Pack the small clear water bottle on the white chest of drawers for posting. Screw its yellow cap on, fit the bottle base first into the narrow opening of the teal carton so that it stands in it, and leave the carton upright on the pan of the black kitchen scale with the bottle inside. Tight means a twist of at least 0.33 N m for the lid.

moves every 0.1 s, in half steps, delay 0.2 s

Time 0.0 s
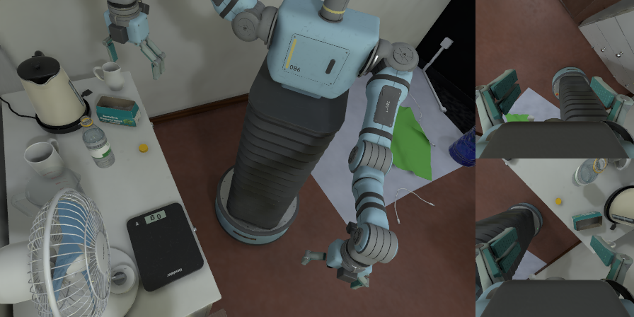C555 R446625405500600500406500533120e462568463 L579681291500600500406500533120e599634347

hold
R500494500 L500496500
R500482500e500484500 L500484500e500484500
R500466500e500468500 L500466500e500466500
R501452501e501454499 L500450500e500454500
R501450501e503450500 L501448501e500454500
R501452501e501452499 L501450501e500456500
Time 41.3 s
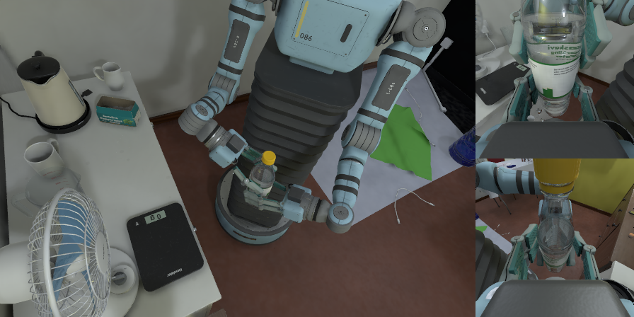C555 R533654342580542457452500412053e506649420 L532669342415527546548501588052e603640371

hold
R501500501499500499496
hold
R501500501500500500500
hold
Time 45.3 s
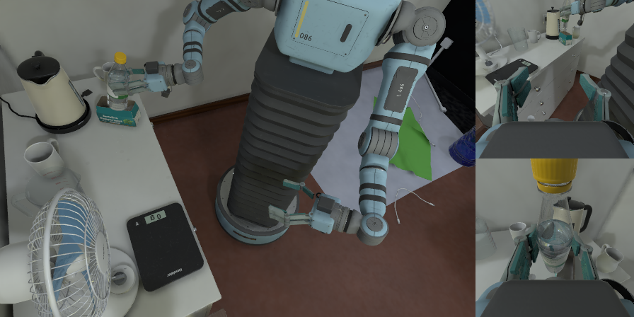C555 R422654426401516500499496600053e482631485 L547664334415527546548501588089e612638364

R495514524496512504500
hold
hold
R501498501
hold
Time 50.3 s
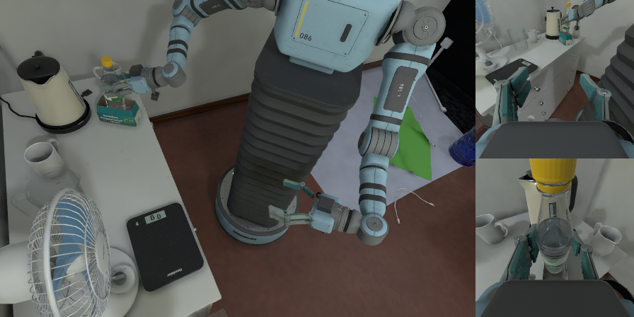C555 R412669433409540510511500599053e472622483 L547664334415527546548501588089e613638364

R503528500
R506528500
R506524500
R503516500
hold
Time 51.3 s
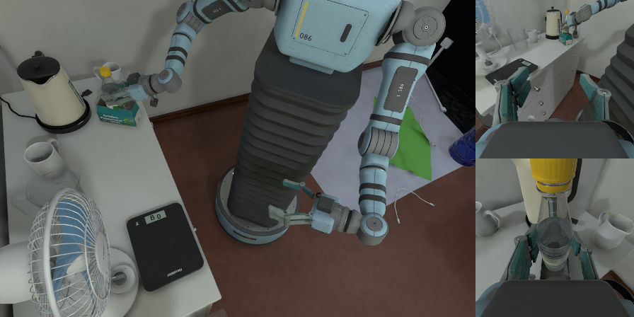C555 R411678433410542510512500599053e477629481 L548664334415527546548501588089e613638364

hold
R501496499
hold
hold
hold
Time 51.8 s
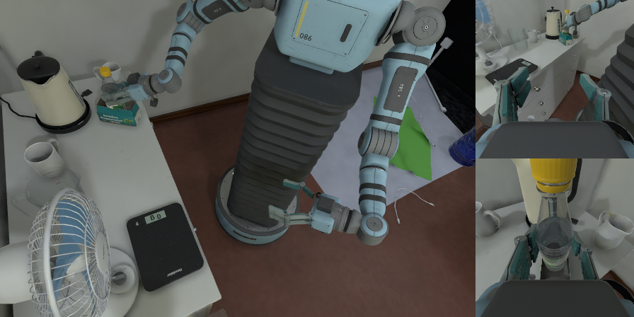C555 R411678433410542510512500599053e477629481 L548664334415527546548501588089e613638364

R503500500
R503502500
R503506500
R503506500
R503506500
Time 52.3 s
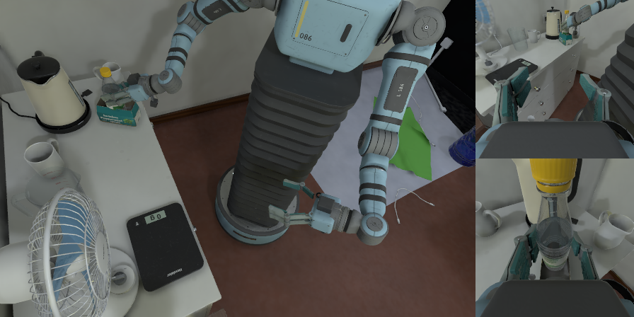C555 R411679433410542511512500599053e477630481 L548664334415527546548501588089e613638364

R501506501
R501508501499500499500
R503508500
R501498499500500500500
hold
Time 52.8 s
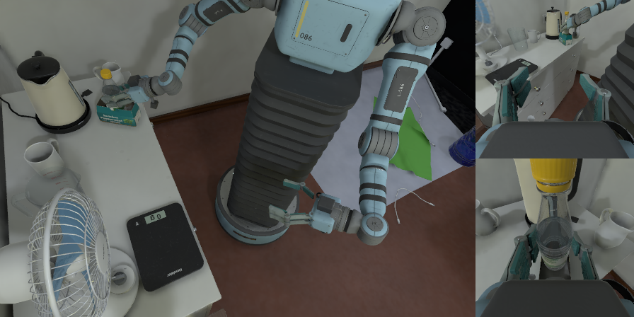C555 R411680434410542510512501599053e479632480 L548664334415527546548501588089e613638364

hold
hold
hold
hold
R503498500500500500510
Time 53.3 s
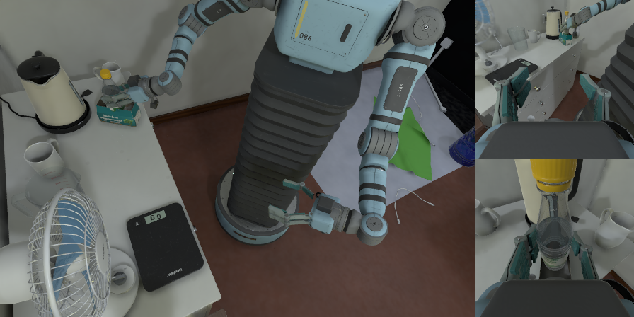C555 R411680433410542510512500599053e478631480 L548664334415527546548501588089e613638364

hold
R501500501499500499517
hold
hold
hold
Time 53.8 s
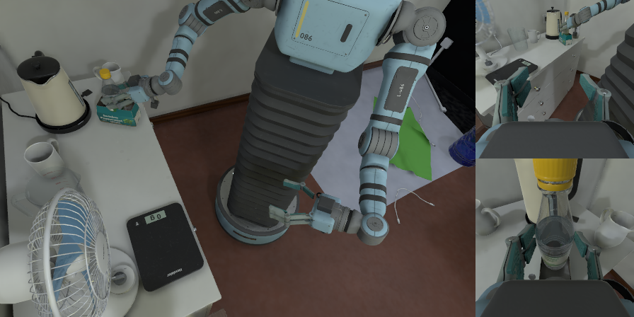C555 R411680433410543510512501599073e478631481 L548664334415527546548501588089e613638364

R500500500500500500513
R500508500
R501520499500500497507
R501538499500500492500
R501552501499500487500
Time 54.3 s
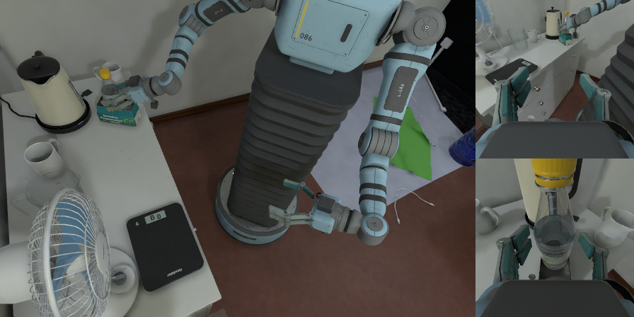C555 R411681433410543510512501599087e478631480 L548664334415527546548501588089e613638364

R501558501498500486500
R503556500498498486500
R501544499499498487500
R501530499
R501516501499500496500
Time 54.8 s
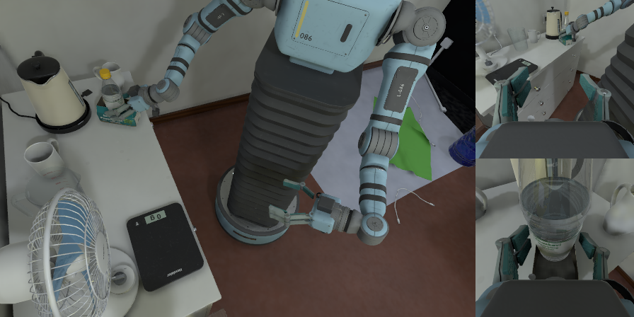C555 R411695433416553509511500599088e482637476 L548664334415527546548501588089e613638365

R501506501
hold
R500500500500500500470
hold
hold
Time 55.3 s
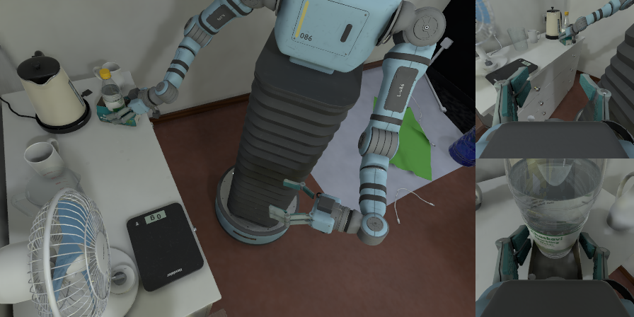C555 R411697433416554509511501599088e483638476 L548664334415527546548501588089e613638364

hold
hold
hold
hold
hold
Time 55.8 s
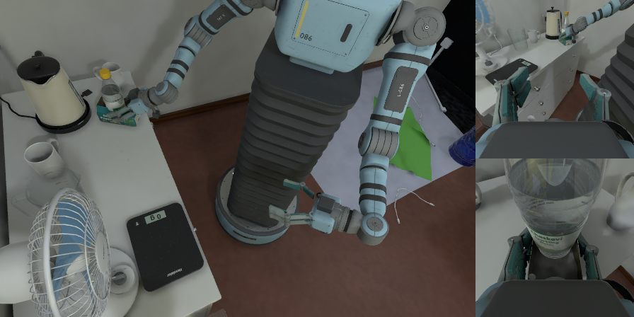C555 R411697433417554510512500599066e483638475 L548664334415527546548501588089e613638364

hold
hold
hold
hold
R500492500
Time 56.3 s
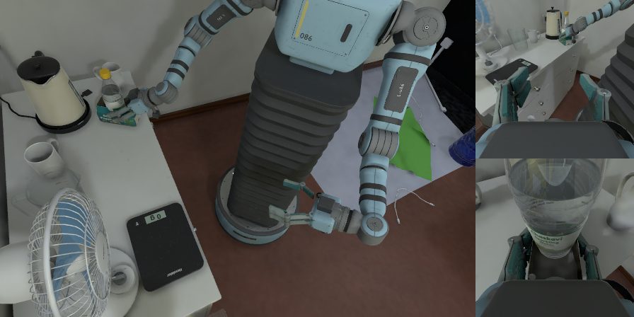C555 R411697433417554510511500599066e483638475 L548664334415527546548501588089e613638364

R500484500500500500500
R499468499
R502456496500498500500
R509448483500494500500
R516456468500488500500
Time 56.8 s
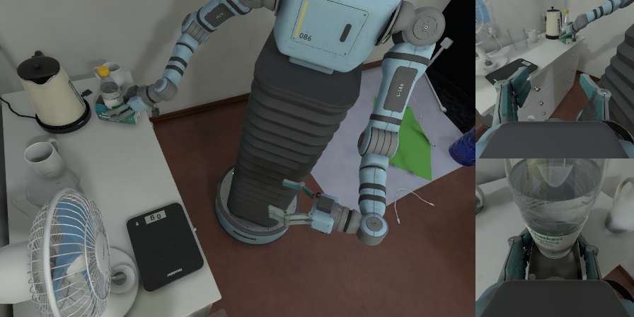C555 R411692433417555509511501599067e479634478 L547664334415527546548501588089e612638364

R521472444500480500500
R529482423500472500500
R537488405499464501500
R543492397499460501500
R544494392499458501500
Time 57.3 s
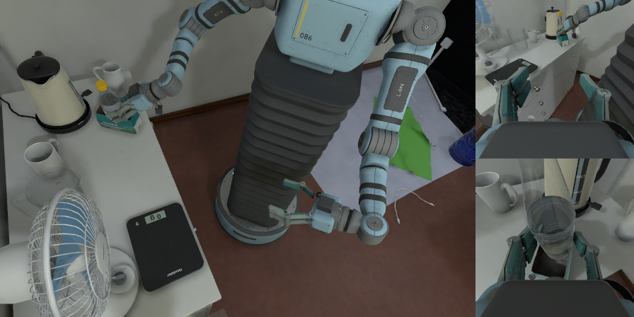C555 R418685417417555492491500600068e480635477 L548664334415527546548501588089e612638364

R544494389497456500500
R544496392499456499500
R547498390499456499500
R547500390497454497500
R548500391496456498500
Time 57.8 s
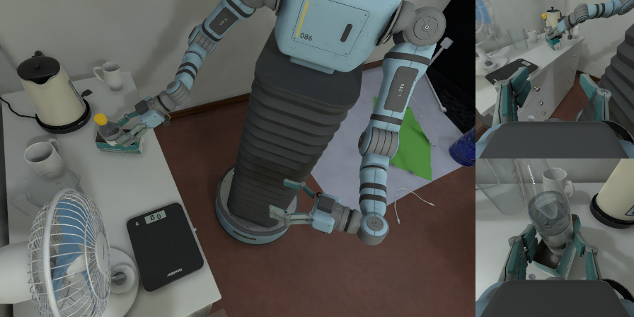C555 R429683390425555463455498590063e488644468 L548664334415527546548501588089e612638364

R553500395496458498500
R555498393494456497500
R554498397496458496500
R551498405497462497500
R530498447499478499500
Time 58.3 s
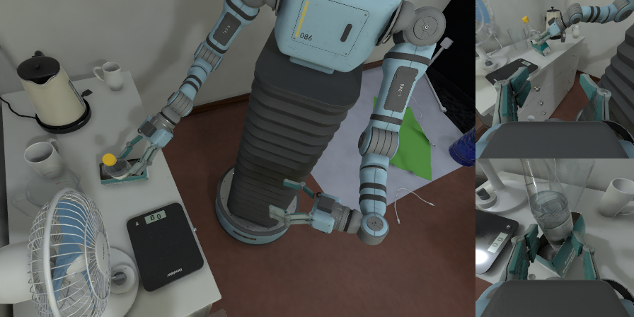C555 R441683365442554440428500569058e492649458 L548664334415527546548501588089e613638365

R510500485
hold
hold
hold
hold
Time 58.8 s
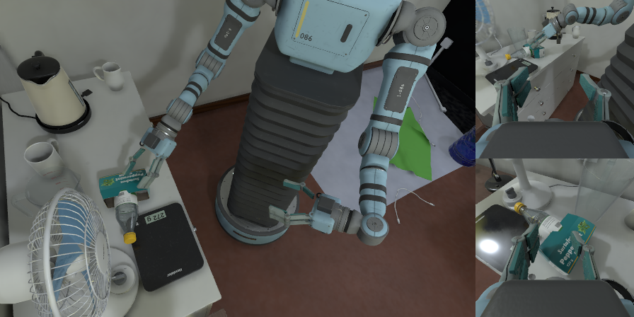C555 R446683355450554432419501559058e494650451 L548664334415527546548501588089e612638364

hold
R500488497500500500504
R499476496504498502512
R496464487514492500500
R494458476525484501512
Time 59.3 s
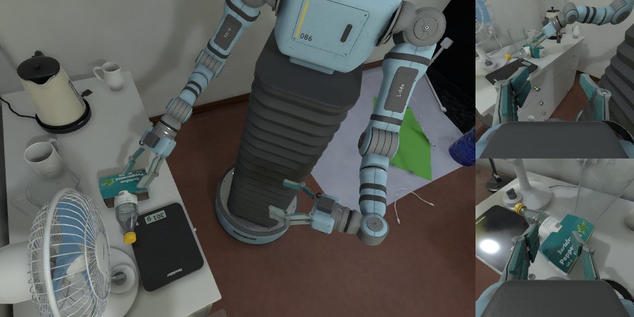C555 R446681355451555432419500559061e494650451 L548664334415527546548501588089e612638364

R493458463540472501500
R490464454548462501510
R490464454551456499500
R493462460552454497506
R494456467553452494500
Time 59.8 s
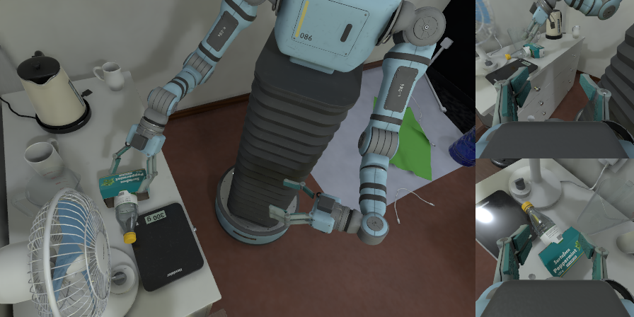C555 R443671345467576444407483532087e483643432 L548664334415527546548501588089e613638365

R495454474548452493500
R496450479544450491500
R499452484540452493500
R502462490530464494500
R503474497518476496500
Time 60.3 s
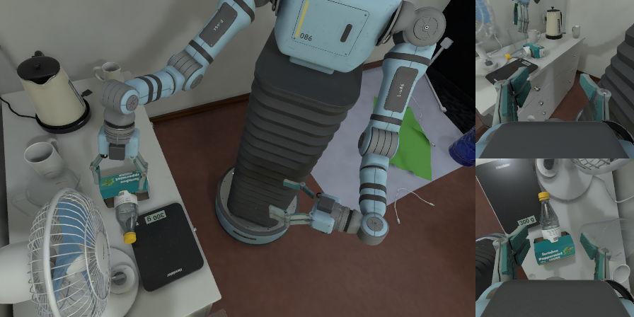C555 R442661339490595469402485486091e478627408 L548664334415527546548501588089e613638365

R503486500510488499500
hold
hold
hold
hold
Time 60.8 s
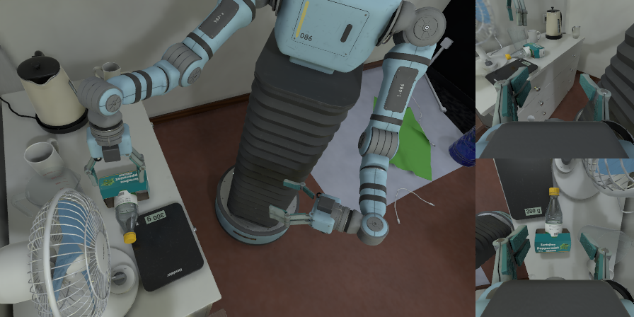C555 R443656338496598481405490469091e477614398 L548664334415527546548501588089e613638364

R500508500e500508500 L500508500e500508500
R500520500e500522500 L500520500e500522500
R500536500e500538500 L500536500e500538500
R500548500e500548500 L500548500e499544499
R500556500e501550501 L500556500e497544497
R499548499e500546500 L499548499e499542499
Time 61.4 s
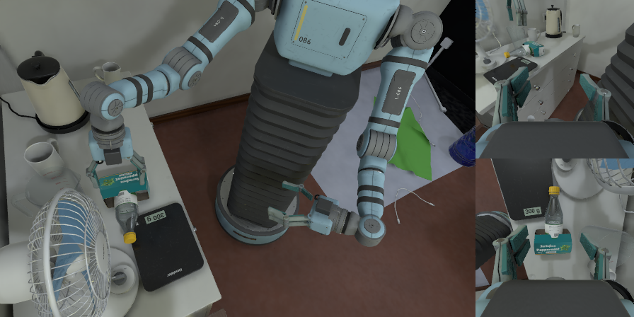C555 R443660338496598480405490469091e477618398 L548668334415527546548501588089e612642364

R500544500e500544500 L500544500e500544500
R500538500e500542500 L500540500e500544500
R501540501e500544500 L501540501e500544500
R500540500e500544500 L500540500e500544500
R500544500e500546500 L500544500e500544500
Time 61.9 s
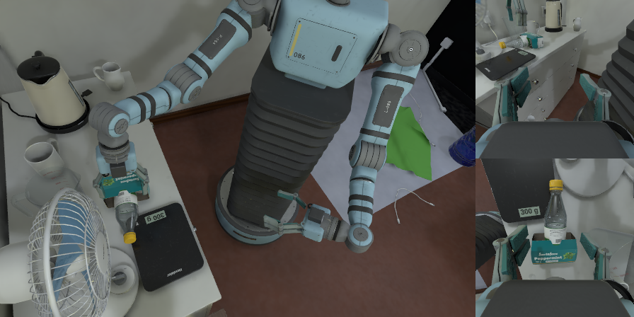C555 R442673338496598480405490469091e478631398 L548682334415527546548501588089e612653364

R500538500e500542500 L500538500e501544501
R500526500e499536499 L500526500e503542503
hold
hold
L501498501
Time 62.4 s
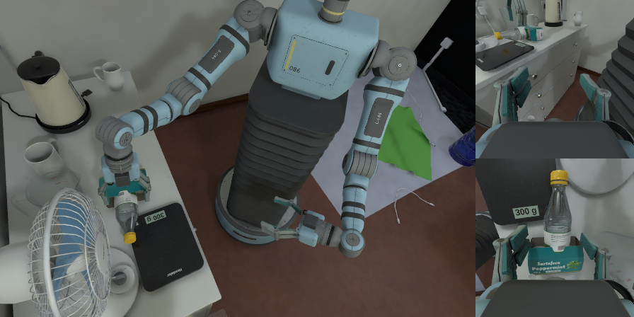C555 R442684338496598480405490469091e477643398 L548692334415527546548501588089e612666365

hold
hold
R499512499
R496522496
R492536491
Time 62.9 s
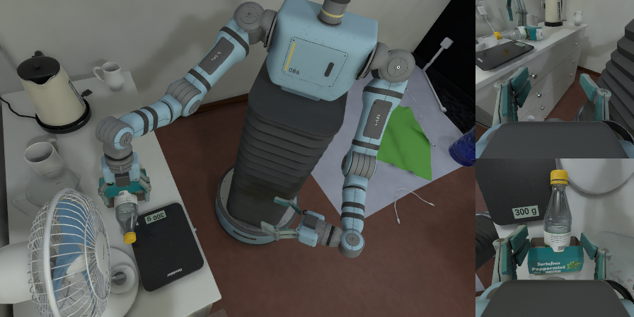C555 R442684338496598480405490469091e477642398 L548692334415527546548501588089e613666365

R490544490499500501496
R493548490
R496544490
R497534491
R499520496
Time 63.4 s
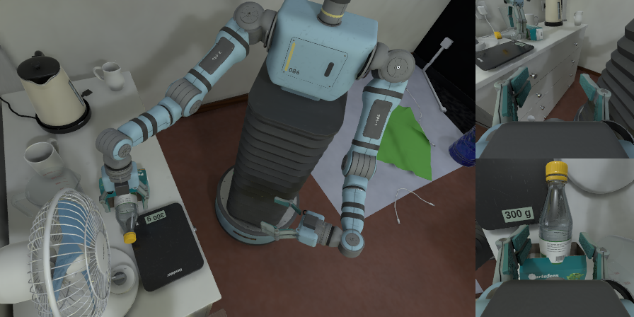C555 R441693336496598480405490469087e478640396 L548692334415527546548501588089e612666365

R500510497
R500504500
hold
R500500500500500500466
hold
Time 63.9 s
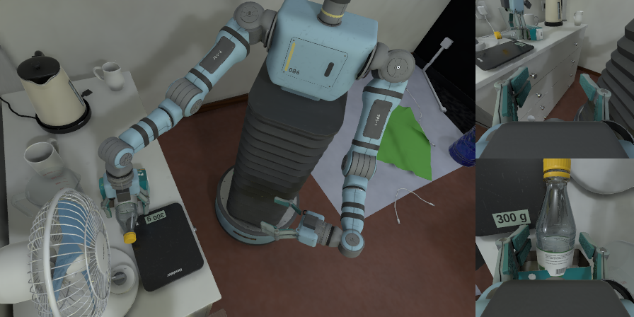C555 R440698335496598480405489469087e478639395 L548692334415527546548501588089e612666365

R500500500
hold
hold
hold
hold
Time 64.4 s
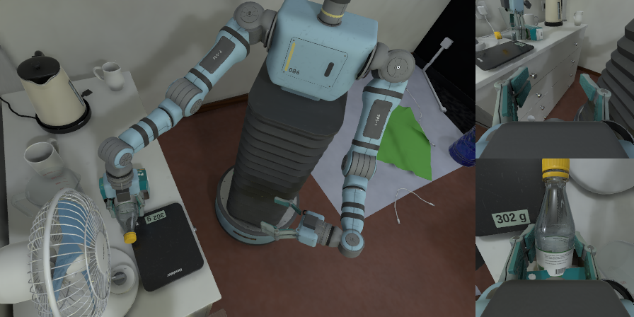C555 R440698335496598480405489469062e478639395 L548692334415527546548501588089e612666365

hold
R500496503496500498500
R497490506490502495500
R495482510480502494500
R495474515472500491500
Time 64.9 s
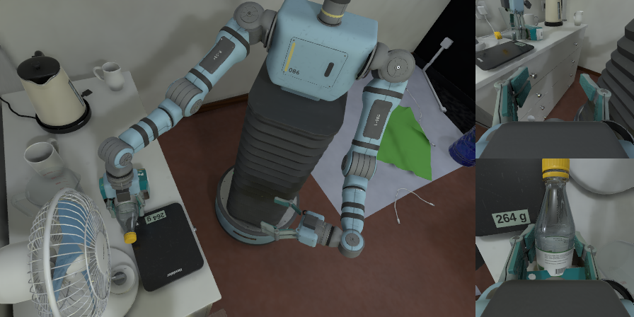C555 R440698335496598479405490470062e478641397 L548692334415527546548501588089e612666365

R492468521465498489500
R491464525461498488500
R492464529457498486500
R491464534454498486500
R489466535455498487500
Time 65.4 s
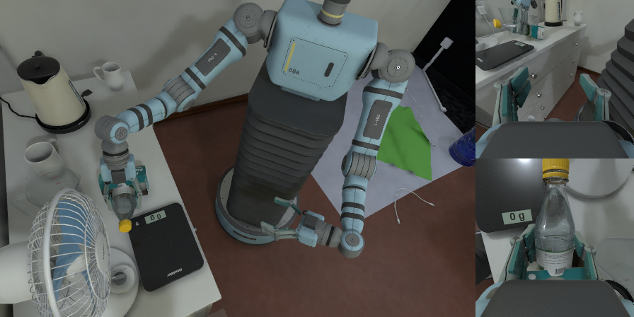C555 R439690340505587452404491473062e469653418 L548692334415527546548501588089e612666364

R486466538455498487500
R488470539457498486500
R489474541458500487500
R487476542461500488500
R486478543461500488500
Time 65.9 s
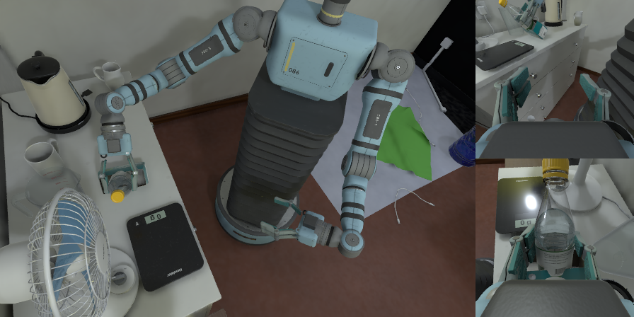C555 R436682349516560421403494476062e462653445 L548692334415527546548501588089e612666364

R483482543461500488500
R483488543461502488500
R486490543461502488500
R487494542462500486500
R488496539462500486500
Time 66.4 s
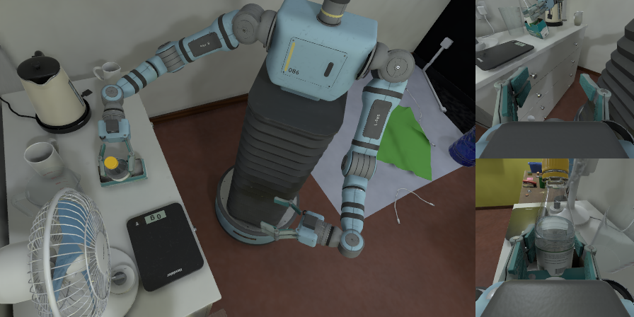C555 R432678360521525405403497478062e462652457 L548692334415527546548501588089e612666364

R491496531468500489500
R495496521476500492500
R498496513483500494500
hold
hold
